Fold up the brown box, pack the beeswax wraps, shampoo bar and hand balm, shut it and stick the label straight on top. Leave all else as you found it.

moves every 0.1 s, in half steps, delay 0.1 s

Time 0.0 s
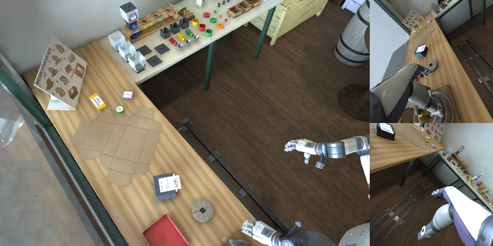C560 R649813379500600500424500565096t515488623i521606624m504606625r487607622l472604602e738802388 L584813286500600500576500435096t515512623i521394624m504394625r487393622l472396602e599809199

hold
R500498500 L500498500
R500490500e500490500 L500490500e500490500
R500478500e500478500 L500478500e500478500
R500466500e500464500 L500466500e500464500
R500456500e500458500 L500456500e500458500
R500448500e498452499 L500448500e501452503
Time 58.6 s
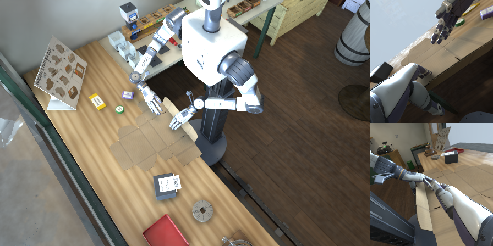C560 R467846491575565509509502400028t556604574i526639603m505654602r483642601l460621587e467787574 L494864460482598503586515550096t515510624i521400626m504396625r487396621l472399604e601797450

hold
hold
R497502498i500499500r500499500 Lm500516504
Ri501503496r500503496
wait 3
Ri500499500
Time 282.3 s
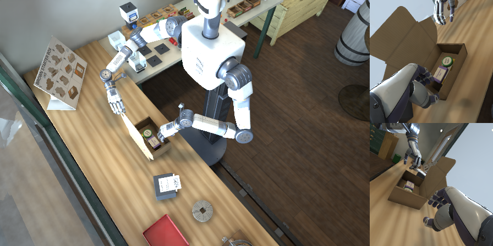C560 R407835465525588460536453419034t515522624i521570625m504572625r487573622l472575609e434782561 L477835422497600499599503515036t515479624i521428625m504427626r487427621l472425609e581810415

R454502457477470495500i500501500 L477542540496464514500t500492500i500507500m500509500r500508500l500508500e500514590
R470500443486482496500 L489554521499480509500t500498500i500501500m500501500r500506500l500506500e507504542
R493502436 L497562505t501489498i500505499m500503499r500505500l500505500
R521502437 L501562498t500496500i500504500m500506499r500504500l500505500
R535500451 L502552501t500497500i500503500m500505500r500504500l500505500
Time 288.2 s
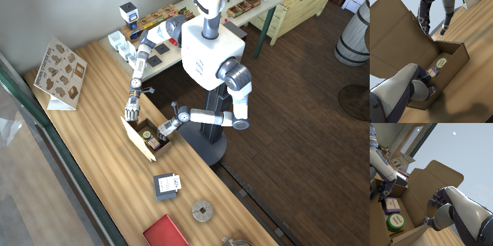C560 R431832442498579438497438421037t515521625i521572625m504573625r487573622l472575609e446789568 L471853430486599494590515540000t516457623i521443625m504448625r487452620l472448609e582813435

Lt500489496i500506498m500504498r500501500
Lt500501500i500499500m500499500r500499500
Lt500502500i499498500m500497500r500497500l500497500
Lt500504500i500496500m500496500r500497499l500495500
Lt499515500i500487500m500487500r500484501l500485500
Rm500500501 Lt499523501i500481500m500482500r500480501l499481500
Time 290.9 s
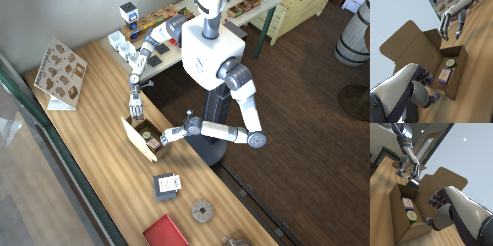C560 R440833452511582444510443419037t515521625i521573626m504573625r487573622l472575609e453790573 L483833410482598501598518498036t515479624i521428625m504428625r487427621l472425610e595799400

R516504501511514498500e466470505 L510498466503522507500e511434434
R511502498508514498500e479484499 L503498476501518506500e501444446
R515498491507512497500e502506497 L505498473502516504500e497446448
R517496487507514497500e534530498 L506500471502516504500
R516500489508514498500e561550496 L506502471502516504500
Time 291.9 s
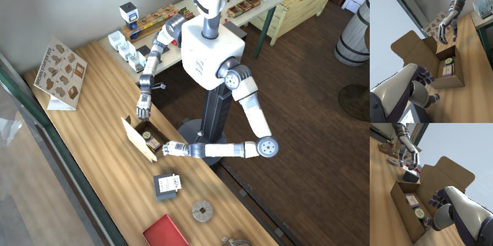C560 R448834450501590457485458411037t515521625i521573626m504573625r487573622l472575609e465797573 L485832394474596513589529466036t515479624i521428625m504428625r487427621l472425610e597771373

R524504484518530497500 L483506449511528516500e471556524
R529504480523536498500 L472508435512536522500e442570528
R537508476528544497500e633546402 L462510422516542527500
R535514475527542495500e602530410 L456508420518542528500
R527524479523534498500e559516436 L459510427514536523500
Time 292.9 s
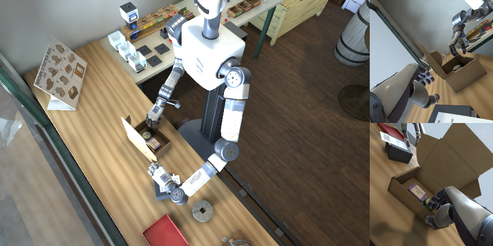C560 R460846443492599489441486421021t515530624i521565625m504567625r487565622l472567609e501813547 L464834367460578548549562439036t515479624i521428625m504428625r487427621l472425610e552787376

R499542502t500501501i500496500m500495500r500494500l500494500e482498510 L466502547
R504520500t500503500i500494500m500495500r500494500e495500504 L487502528
Rt500505500i500498500m500495500r500494500l500494500 L500500504500500500500
Rm500495500r500494500l500494500
Rt500505500i500500499m500495500r500494500l500494500
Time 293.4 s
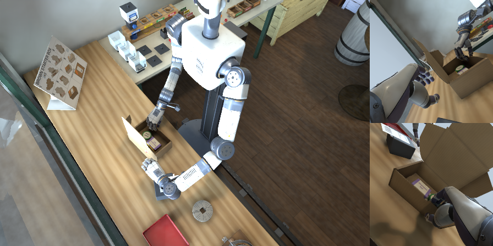C560 R460853443492599488441486421012t515534625i521561626m504560626r487557622l472560610e496813550 L458835373461579548550561439036t515479624i521428625m504428625r487427621l472425610e548788378

Rt500505500m500494500r500494499l501494500
Rt500505500m500494500r501499499
Rt500505500m500500499
Rt500504499i500499500m500498499r500499500l500500499
Rt501510496i500494498m500496498r500499500
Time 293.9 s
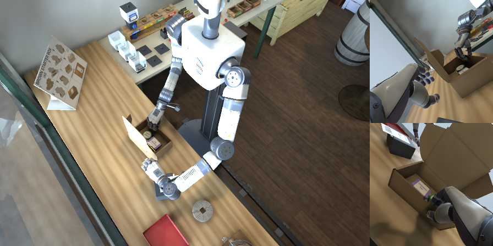C560 R460853444492599489441486420003t515540625i521561625m504555626r488554621l473553610e496813550 L458835373461579548550561439036t515479624i521428625m504428625r487427621l472425610e548788378

Rt502517492i499490497m500493498r500498499
Rt502520490i499489496m501493496r501497499
Rm501493496
Rt502521490i500491497m501492496r500497499
Rt502523489i500489496m500491496r500497498
Rt503526486i500488495m500490495r500496498
hold
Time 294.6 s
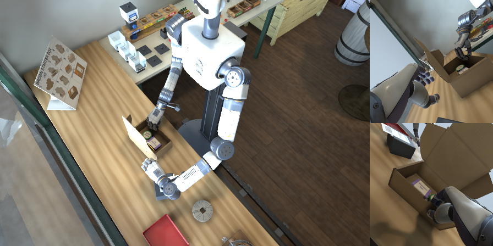C560 R460853444492599489441486420000t516543623i521557624m504554625r487552621l473554609e496813550 L458835373461579548550561439036t515479624i521428625m504428625r487427621l472425610e548788378

Rr501497499
Rt502526487i499488495
hold
hold
hold
L499502502
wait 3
R500508500
R500516500 L504500500
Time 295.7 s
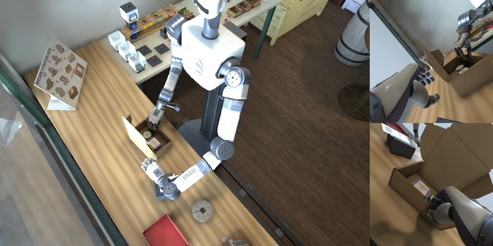C560 R460853444492599489441486420000t516544623i520557624m503554625r488552621l473554609e496813550 L458835374461579548550561439036t515479624i521428625m504428625r487427621l472425610e547788378

R499516502 L527500510500494500500
L549500519500488500500
L561500531500486500500
L553498540500488500500
L538498552502490501500
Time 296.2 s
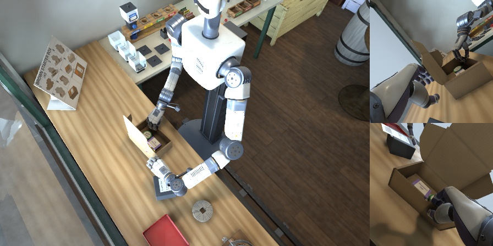C560 R460853443491599488441485420000t516544623i520557624m503554625r488552621l473554609e496812550 L466835377458579545554561442036t515479624i521428625m504428625r487427621l472425610e562791379

L526500559502486501500i501500500
L513500565501470498500e586508528
Rt502525487m502489495 L501496567501454498500i501496501e592506534
L487492565500444500500i501495501e583504538
L478490557501442503500i501494501e561502534
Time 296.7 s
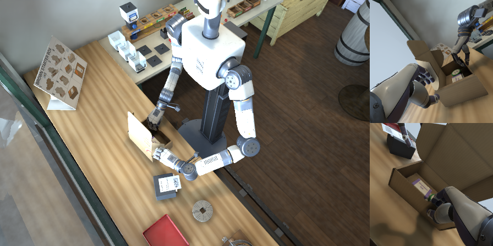C560 R460853443491599488441485420000t516544623i520557624m503554625r488552621l473554609e496812550 L471834391450580535565561455035t515479624i521431625m504428625r487427621l472425610e583793385

R500516500 L478492538501454503500e538498519
L482496524502470501500i501495501e516498505
L483498515500480500500m500498500
L483500513500482500500
Rt501524488r500496498 L481496514499482502500i500499500m500497501e488470459
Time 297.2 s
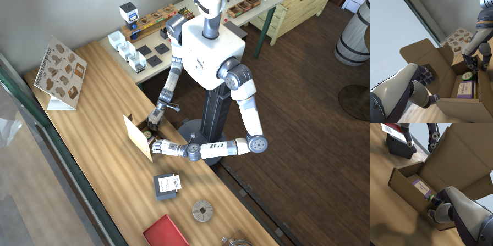C560 R459853443491599488441485421000t516544623i520557624m505554625r488552621l473554609e496813550 L467832399441579516576561480037t515479624i522426626m504429625r487427621l472425610e593793389

L478492519501484503500e469446429
L486498510500484500500i499500500m500497501e465438424
L496506500i499502500e477460455
L500508496e492486486
L499504497498500499500e498498496
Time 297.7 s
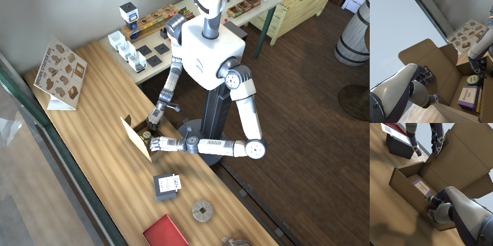C560 R459853443491599488441485421000t516544623i520557624m505554625r487551621l473554609e496812550 L464832402439579508578562491038t515479624i521425626m504427626r487427621l472425610e588783377

hold
hold
hold
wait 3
Rt500518492i500490496m500491495r501498499 L497500501500502500500t500506500i500495500m501493500r500494500l500494500
Rt500506498i500497499m500497499r500499500 L507496504502510501500t500510500i500490499m501487499r500490500l500490500
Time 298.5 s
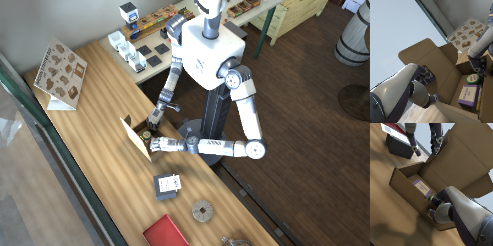C560 R459853443491599488441485421000t516544623i520557624m505554625r487552621l473554609e496813550 L464832402439579507578562490037t515479624i521427626m504427626r487427621l472425610e587782376

Rt500499500i500501500m500501500r500501500l500501500 L518494505502518501500m501485499e543552570
Rt500497500i500503500m500503500r500503500l500504500 L531496500501522503500m500487499e549558583
Rt500495500i500505500m500505500r500504500l500506500 L533496497501522503500r500498500e536540567
Rt499479501i500519501m500519501r500521500l500519500 L531494500501522506500m500496500e524520541
Rt499477501i500521501m500516500r500518500l499518501 L524482503502518501500m500499500e516496508
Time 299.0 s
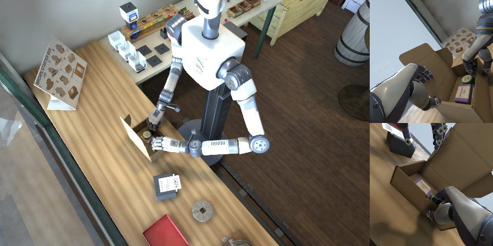C560 R460855444492599488441486420003t516541623i521561624m505557625r488554621l473557609e496813550 L469831403439578516575563480059t515489624i521417625m504412624r487417621l472415610e595792389

Rt499482501i500513501m499513500l500512501 L515454507503506495500m500501501e512458458
R500496500i500501500m499505499r500507500l500508500 L500436507505496489500m500502501e500422415
R500488500i500496500 L490450508502490489500m500503501e479408402
R498482499 L488468504503488495500m500503500e471416418
R498480499 L483468520504494500500m500502500e485482479
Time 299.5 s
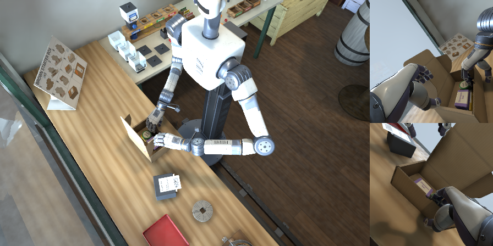C560 R460854444492599489441486421042t515519624i521576625m504575625r487574621l472577609e496813550 L472821404443580521577560479059t515489624i521417625m504414625r487417621l472415610e596780378

R500480500500498500500 L483472515504492498500m500502500e507560552
R500478500 L488484500500484493500e518596592
R500478500 L492490483499478490500e512580586
R500478500 L489486488500482493500e498560567
R498480499 L484484495502486494500e488552556
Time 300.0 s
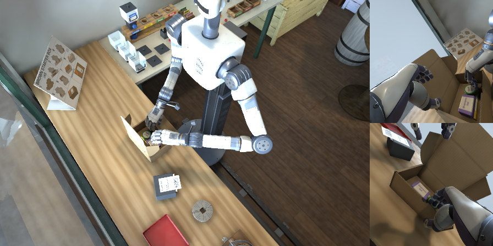C560 R460849444492599488442486420042t515519624i521575625m504575625r487575621l472578609e495813549 L469816405444582515581558488057t515489624i521417625m504417625r487417621l472415610e596788387

R498480499500498500500t500502500i500498500m500498500r500498500l500498500 L485482498499486494500e482548550
R494464501500490500500t500505500m500499500l500497500 L473466502499474490500e452570576
R491440506500478500500t500502500i500499500r500499500l500499500 L453440503500458481500
R481440514497464501500t500506499i500497500m500499500r500499500l500499500 L437420503503442476500
R473466523496446500500t500499500i500499500 L427412499503434473500
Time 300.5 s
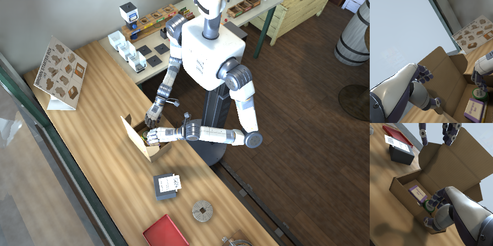C560 R459840443493599488447486416037t515522624i521573625m504574625r487573621l472576609e490813550 L463808404449586506586550505057t515489624i521417625m504417625r487417621l472415610e586805404

R467492529496434500500 L425410500503434473500e290516537
R466500531496430500500 L423408501501436472500e288468480
R467502529494428498500 L416416499500442474500e299432444
R467502529492428497500 L404436494501452479500e325412444
R465506530486436496500 L402464490500468486500e372424467
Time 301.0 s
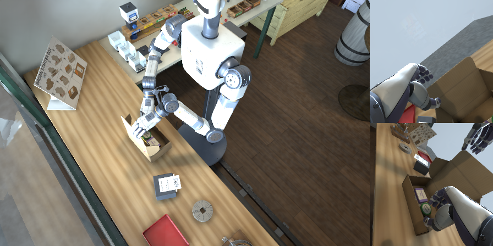C560 R453836450500598482498482402036t515521624i521572625m504573625r487573621l472575609e456798564 L445787403472595486579530553057t515489624i521417625m504417625r487417621l472415610e537806410

R466512528478452493500e446440522 L415492492e424454492
R467516526473464490500e491480518 L432512495e459478505
R472520522466470486500e530520509 L456528498e488490497
R468524520457476482500e556546497 L479542499e512498481
R469532519452480479500 L496552500e526508481
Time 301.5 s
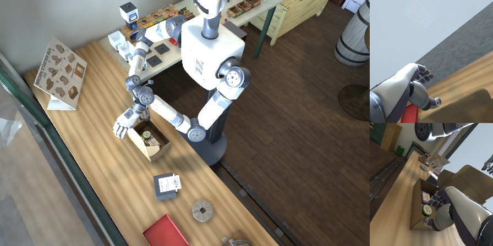C560 R445838456515593468535464414036t515521624i521572625m504573625r487573621l472575609e444786569 L426785401481597483572525564057t515489624i521417625m504417625r487417621l472415610e517795406

R472540515455484481500 L501536498e520508491
R478542512463488484500 Le507506500
R489530507478494491500
hold
hold
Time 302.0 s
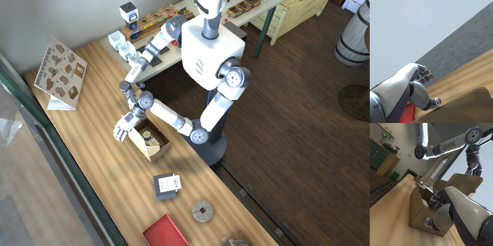C560 R440846459534574442537433436037t515521624i521572625m504573625r487573621l472575609e455799562 L426792401481597483573526564057t515489624i521417625m504417625r487417621l472415610e520796404

hold
hold
R500508500
R502518501500502500500 L502500504
R504522500 L514500516
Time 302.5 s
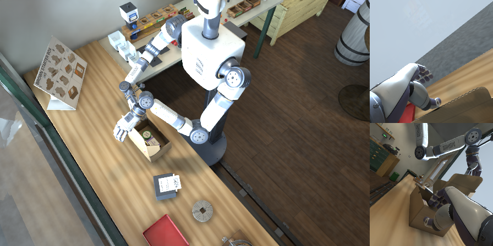C560 R440847458534574442537433436037t515521624i521572625m504573625r487573621l472575609e455799561 L426792401481597483573526564057t515489624i521417625m504417625r487417621l472415610e520796404

R503522502500504500500 L527498531500504500500
R503516502 L540502542499504502500
R502514504m500497500 L549508543499502502500
Rm500495500 L550512544499500502500e534522510
R502512501i500498500 L550514544499500502500t500501500e534520510
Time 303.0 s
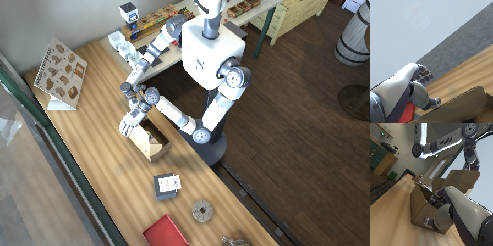C560 R440849459532573440536432436039t515521624i521574626m504576625r487575621l472575609e457800561 L433792409479596483573527562057t515489624i521417625m504417625r487417621l472415610e525799406

Ri500497500m500493500r501497501 L550516544495500504500e537522512
L550520544495500504500e542526512
Ri501497499m500492499r501496501 L544532539494500506500t500503500e547524511
L535548531498500503500e550522510
Rm500492498 L522564518507500493500e537518512
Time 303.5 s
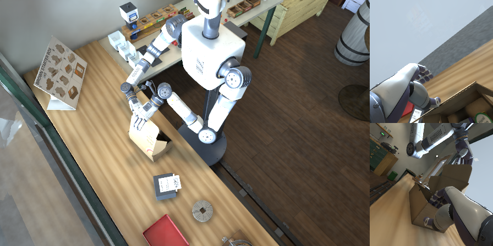C560 R440850458532573440536432436038t515521624i521572626m504575626r488574622l472575609e457800561 L445796419475595480572532562056t515488624i521417625m504417625r487417621l472415610e534805409

Rr500496499 L507570507517500480500t500506500e516512515
Rm500492498 L492574495524500470500t500509500e496504514
Ri499499500 L477574483525500468500t499510500e483498508
Rm500492497 L465566473525500468500
Ri499500501 L461554468523500472500t500507500
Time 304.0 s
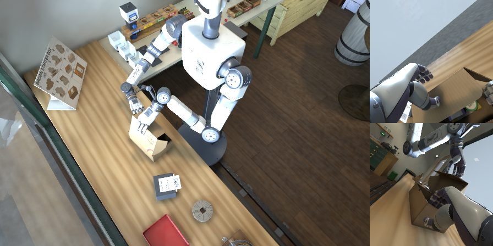C560 R440850458532573440536432436037t515521624i522571625m504574626r488573622l472575609e457800560 L448811421491599493576512565056t515488624i521417625m504417625r487417621l472415610e537807412

L471534475515500484500
Ri500501500r500497500 Lt501499501
L495506497500500500500t500496501
Lt500494501
Lt500493501
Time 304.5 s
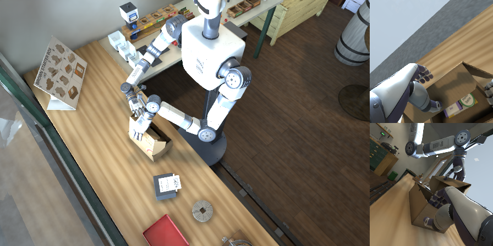C560 R440850458532573440536432436037t515521624i521572625m504573625r488573621l472575609e457800561 L443818417504600504576494565065t515497624i521417625m504417625r487417621l472415610e532805412

L495504497t500492500
Rm500492497 Lt500492500
Lt500493500
Lt500494500
Rm500492498
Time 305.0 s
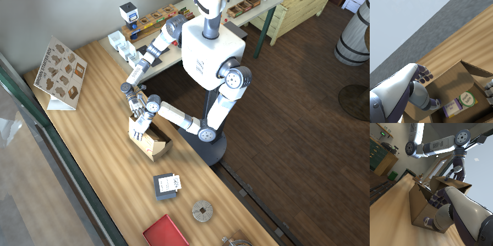C560 R440850458532573440536432436037t515521624i521572625m504573625r487573622l472575609e457800561 L443818417504600504576494565058t515490624i521417625m504417625r487417621l472415610e532805412

Lt501495500
hold
Rm500491498
Lt501497500
hold
Lt501498500
hold
L503488499494498506500t501499500
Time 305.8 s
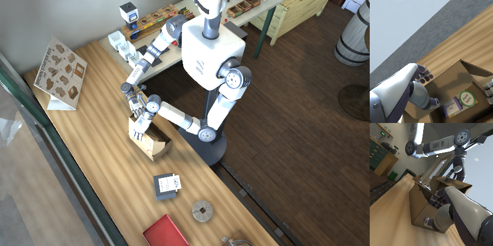C560 R440850458532573440536432436037t515521624i521572625m504573625r487573622l472575609e457800561 L443818417504600504576494565056t515488624i521417625m504417625r487417621l472415610e532805412

L517460499485494516500
L533434497478498524500t500499500i500506500m500505500r500505500l500503500
L544418490479506522500t499500500
R497492508506500499500t500495500i500505500m500496498r500503500l500504500 L544422478486524510500m500505500r500505500l500503499
R493460519508500498500m500497498 L541438465500544493500t500491499i500502500m500501499l500503499e524476432
